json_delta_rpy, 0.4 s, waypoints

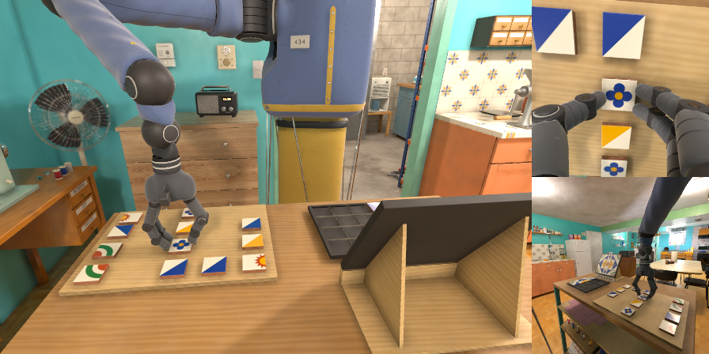R 690 -309 894, 0 1 -100, 24 -97 -1, 38, tips 0 -31 177, 15 30 178, -15 29 178. Camera 1231 0 1296, -91 -15 -39, -16 99 -2

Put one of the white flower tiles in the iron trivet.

{"arm": {"position": {"x": -0.2, "y": 0.0, "z": -2.4}, "rotation": {"roll": 0.2, "pitch": -0.3, "yaw": -0.2}, "grip": 0.17, "thumb": {"thumb_x": 0.0, "thumb_y": 7.5, "thumb_z": 0.0}, "index": {"index_x": 0.0, "index_y": -8.0, "index_z": 0.0}, "middle": {"middle_x": 0.0, "middle_y": -7.5, "middle_z": 0.0}}}
